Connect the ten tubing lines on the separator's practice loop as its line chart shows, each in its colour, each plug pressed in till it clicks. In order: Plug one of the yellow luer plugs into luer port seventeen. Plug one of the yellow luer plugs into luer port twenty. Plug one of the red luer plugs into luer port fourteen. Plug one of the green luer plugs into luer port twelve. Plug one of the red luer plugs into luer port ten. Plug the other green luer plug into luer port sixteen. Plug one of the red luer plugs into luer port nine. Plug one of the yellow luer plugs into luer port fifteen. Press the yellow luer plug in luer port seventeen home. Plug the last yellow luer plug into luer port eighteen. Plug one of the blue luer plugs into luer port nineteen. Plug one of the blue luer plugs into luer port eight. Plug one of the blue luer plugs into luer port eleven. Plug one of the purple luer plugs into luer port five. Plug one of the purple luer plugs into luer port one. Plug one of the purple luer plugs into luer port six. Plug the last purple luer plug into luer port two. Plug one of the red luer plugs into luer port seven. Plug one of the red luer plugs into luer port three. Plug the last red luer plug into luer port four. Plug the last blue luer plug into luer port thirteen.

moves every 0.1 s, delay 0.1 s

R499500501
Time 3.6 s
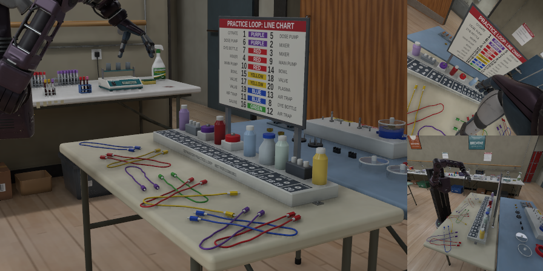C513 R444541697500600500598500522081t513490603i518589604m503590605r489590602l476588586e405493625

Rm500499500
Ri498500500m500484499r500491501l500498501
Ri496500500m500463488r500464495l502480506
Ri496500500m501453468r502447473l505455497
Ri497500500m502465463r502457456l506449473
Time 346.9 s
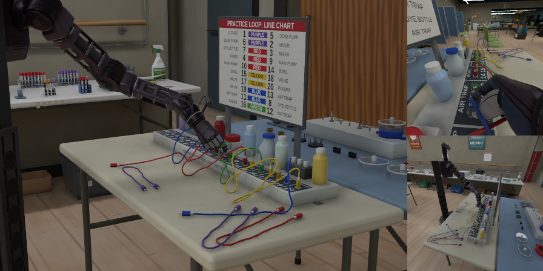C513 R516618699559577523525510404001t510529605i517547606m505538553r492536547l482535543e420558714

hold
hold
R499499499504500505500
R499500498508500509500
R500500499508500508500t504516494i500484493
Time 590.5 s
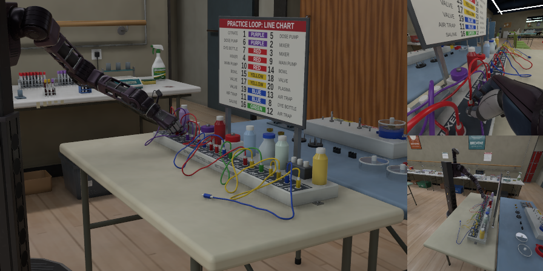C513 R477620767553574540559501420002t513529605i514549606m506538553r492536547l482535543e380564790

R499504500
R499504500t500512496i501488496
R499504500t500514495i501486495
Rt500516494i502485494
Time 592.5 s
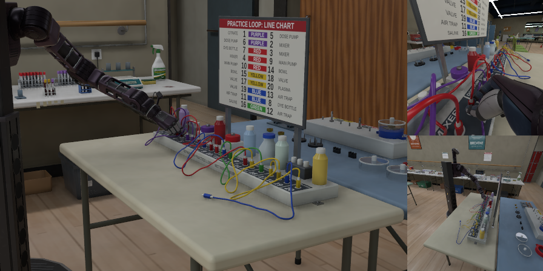C513 R477621767553577536560497420000t515530605i513549606m506538553r492536547l482535543e381564790

hold
R499503501
hold
hold
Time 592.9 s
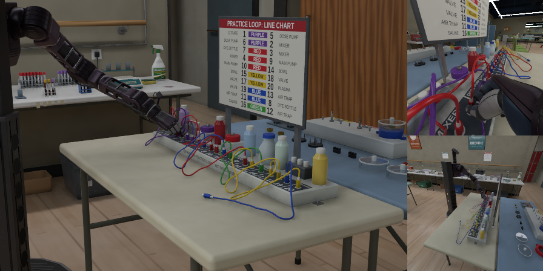C513 R477621767553577536560497420000t515530605i513549606m506538553r492536547l482535543e381564790

hold
hold
R498503502498500499500t501528487i506472485
R498503503495500497500t501529486i506470484
R498503503495500497500t501529485i506470483
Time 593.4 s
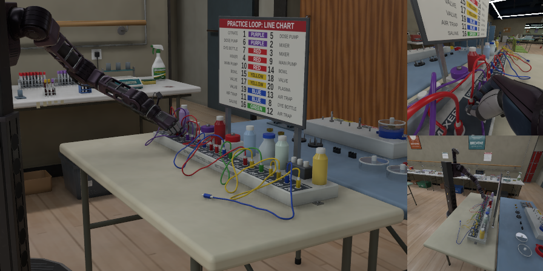C513 R477621767554577535559495420000t515531605i513549606m506538553r492536547l482535543e380564790

R498504502496500498500t501529485
R498505502498500499500
R498506502498500499500
R499507502498500499500
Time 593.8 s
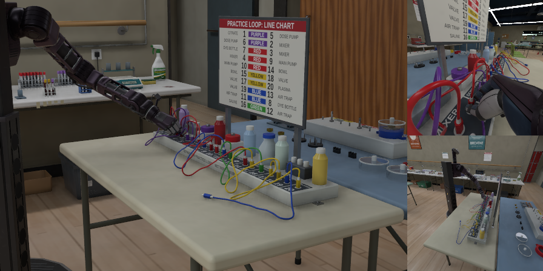C513 R477622767557576531559489420000t516531604i514549606m506538553r492536547l482535543e379564790

R499507502497499499500
R498507502497499498500
R498507503497499498500
R498507503497500499500
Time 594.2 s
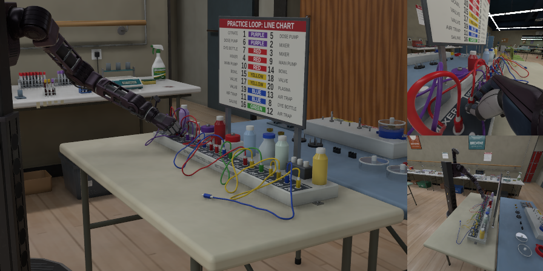C513 R476622767559576528558484421000t517532604i514549606m506538553r492536547l482535543e378566789

R499507504497500499500
R499507504497500499500
R499507503498499499500
R498507503499499500500
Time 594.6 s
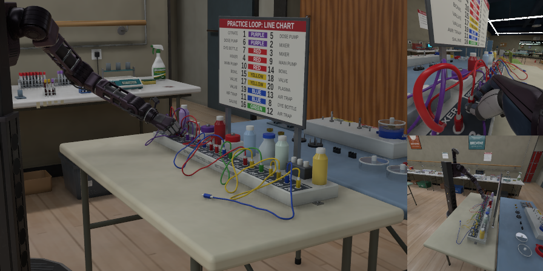C513 R476622768562575525557479421000t518533604i513550606m506538553r492536547l482535543e378566789

hold
hold
hold
R499502502t499527486i506469483
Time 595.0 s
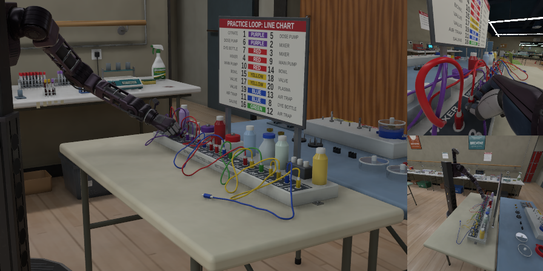C513 R476623768562575524558478421000t518533604i513550606m506538553r492536547l482535543e377567789

R499500502t497519492i504477489m500500502r500500501l500500501
Rt495502498i501494496m500499503r500499503l501499504
R498500502t495490500i500506499m500499508r500497506l501498506
R496496500500500500500t495488500i499508499m500499504r500498506
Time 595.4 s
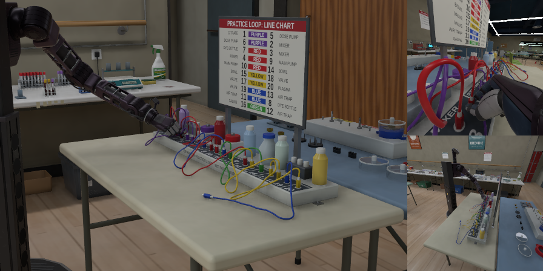C513 R476623768561575525558478421000t516531604i513551605m506537555r492535549l482534545e377567789

R493490497t496488501i499507500l500499503
R488478488t498493501i499506500m500500502r500500503
R485469479500501500500t500499500l500500501
R485464469500503500500l500500501
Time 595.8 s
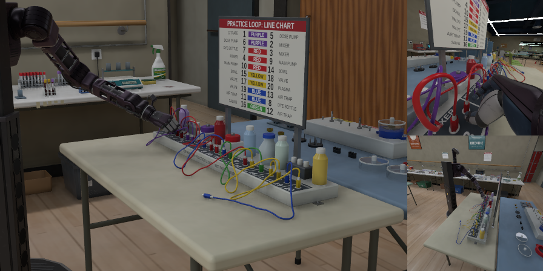C513 R473618765561575524558478421016t512519604i512559605m506536560r492534555l482533549e374566791

R487465464500504500500m499500502
R491466459500506499500
R493469457500506500500i500498500
R496471455500507500500i500497500
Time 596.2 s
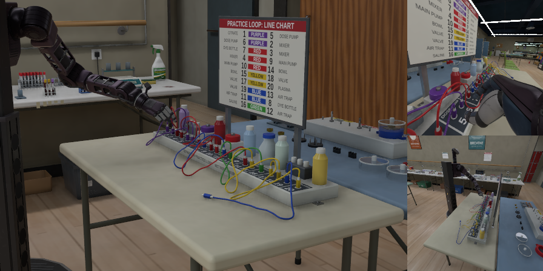C513 R469604751563575521553478418015t512521604i512560605m505536562r492534555l482533550e369567791

R497473454499507500500
R499475454499506500500
R499476456500505500500
R500480462500504500500
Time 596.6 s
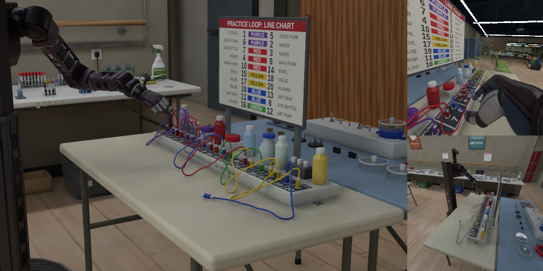C513 R468594733564575515546478414014t512521604i512558605m505536562r492534556l482533550e375568788

R500484470
R500491481
R499495490
R499498497
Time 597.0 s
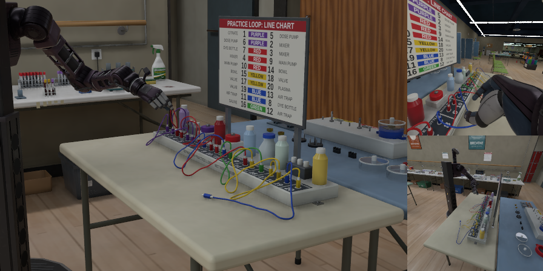C513 R469589722564575513544478413014t512521604i512558605m505536562r492534556l482533550e382570783

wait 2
R499500500
hold
B498498499
B493491495
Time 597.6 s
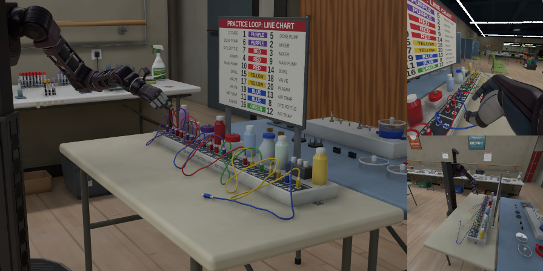C513 R469588722564575513544478413014t512521604i512558605m505536562r492534556l482533550e382571782

B486481490
B478471485
B472462481
B466455477
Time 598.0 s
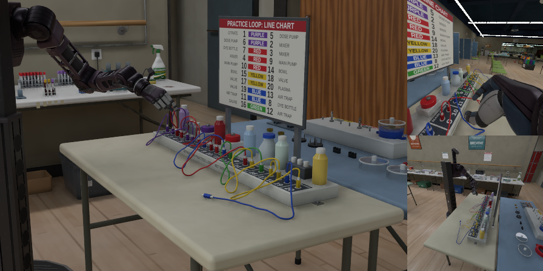C513 R475588713565575511541478412014t512521604i513558605m505536562r492534556l482533550e390571775

B462451474
B459447472
B459447471
B459447472
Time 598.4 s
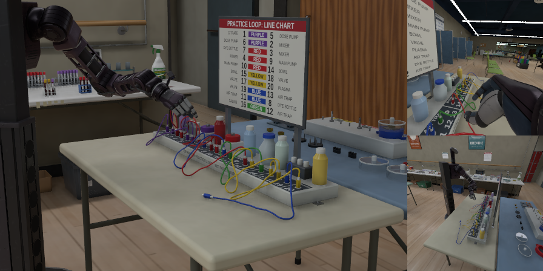C513 R493589683565575507535478409014t512521604i513558605m505536562r492534556l482533550e412571752

B461450473
B466456477
B471463480
B478471485
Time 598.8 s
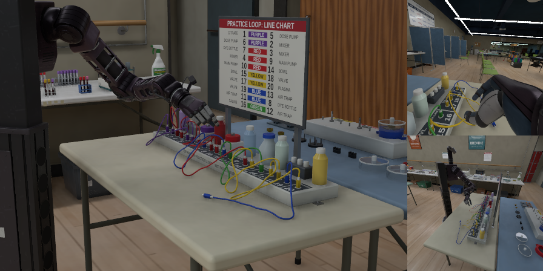C513 R508589651566575502528478406014t512521604i513558605m505536562r492534556l482533550e433571726

B485480489
B493490495
hold
hold
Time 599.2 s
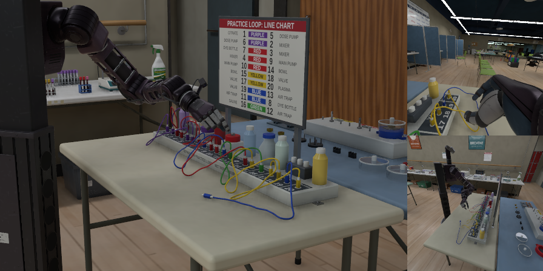C513 R514589637566575500525478406014t512521604i513558605m505536562r492534556l482533550e442571715

hold
hold
hold
hold
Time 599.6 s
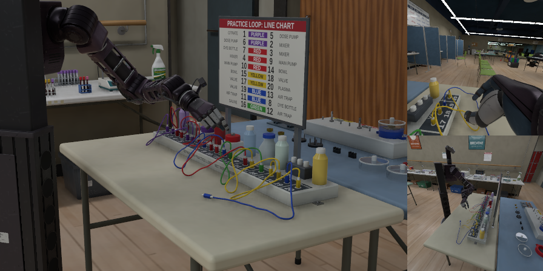C513 R514588638566575500525478406014t512521604i513558605m505536562r492534556l482533550e442571715

hold
R496502498501502501500
R493506494502505504500
R488511487503512509500
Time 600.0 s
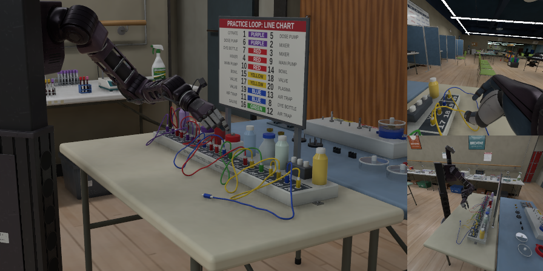C513 R514589638565576500524479405014t512521604i513558605m505536562r492534556l482533550e442571715

R485516482505518514500
R484519482507522517500
R485520483508524519500
R487520484508525519500e550439487
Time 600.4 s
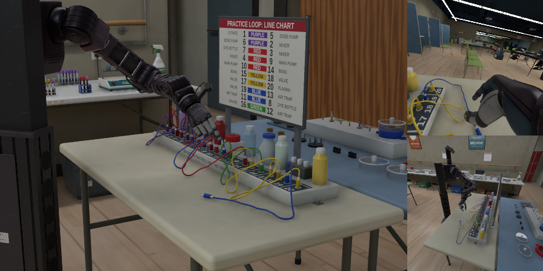C513 R508595631551585492506487401014t512521604i512558605m505536562r492534556l482533550e453559717

R490522485508525520500e545449474
R494524487508524519500e531477467
R497526488508525519500e518504462
R497529488507525520500
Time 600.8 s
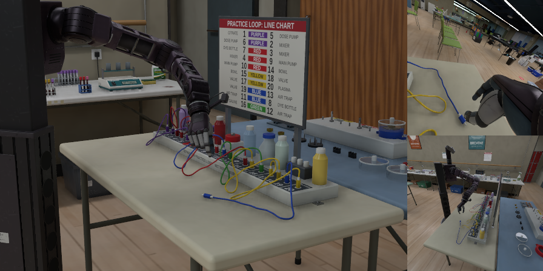C513 R504605626525596490476497403014t512521604i512558605m505536562r492534556l482533550e469541710

R497530489506524519500
R497530491505518514500
R499527495504512509500
R499519498
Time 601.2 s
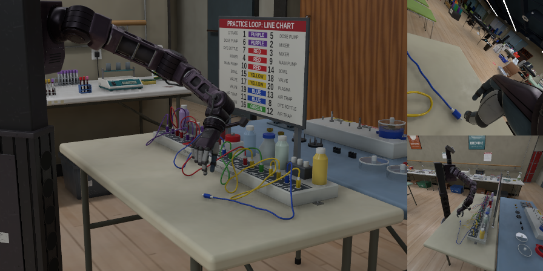C513 R503617621498600495448495415014t512521604i512558605m505536562r492534556l482533550e473550692

R499510500
hold
R499501501500500500500
hold
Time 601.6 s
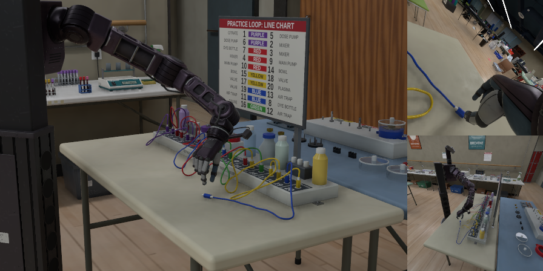C513 R502622621494600497444494417014t512521604i512558605m505536562r492534556l482533550e472553686

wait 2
R499499501
hold
R499499502
R499499502
